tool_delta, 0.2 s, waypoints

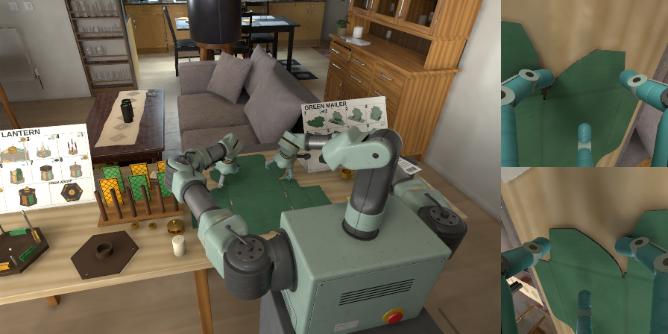R 143 768 1140, -5 84 55, -47 46 -75, 82, tips 0 -50 146, 41 22 147, -43 25 146. L -107 770 1086, -17 86 48, -75 -43 50, 84, tips 0 51 146, 42 -22 147, -44 -25 146. Base. Camera 1605, 1 56 83, 100 -1 0

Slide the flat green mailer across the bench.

R532520482496502500506t500500500i506506500m500500500 L515465481504502500505t500500501i503493500m500500500 B500500500
